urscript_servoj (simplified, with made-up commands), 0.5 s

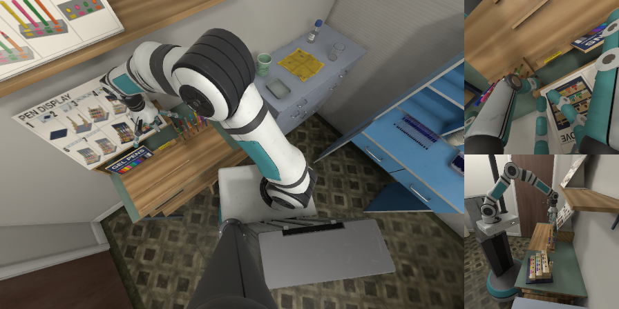R joints -55 33 89 -1 57 21, 409 486 1093, 3 1 -100, 83 56 3, 20, tips 0 -18 147, 113 -36 129, 11 15 147, -11 14 146, -112 -37 130. Torso joints 786. Base. Camera -3 183 1705, 36 -4 -93, -11 -99 0
servoj([-0.9549, 0.5785, 1.5507, -0.0217, 0.9874, 0.3683])
rq_move(223)
set_thumb([0.000, -0.018, 0.147])
set_index([0.113, -0.036, 0.129])
set_middle([0.011, 0.015, 0.147])
set_ring([-0.011, 0.014, 0.146])
set_little([-0.112, -0.037, 0.130])
set_torso([0.786])
set_base([0.000, 0.000, 0.0000])

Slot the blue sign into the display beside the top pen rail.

servoj([-1.1550, 0.8227, 1.1963, -0.0302, 1.0766, 0.6136])
set_thumb([0.000, -0.018, 0.146])
set_index([0.113, -0.037, 0.129])
set_middle([0.011, 0.014, 0.146])
set_ring([-0.011, 0.015, 0.146])
set_little([-0.112, -0.037, 0.129])
set_base([0.000, 0.000, -0.0001])
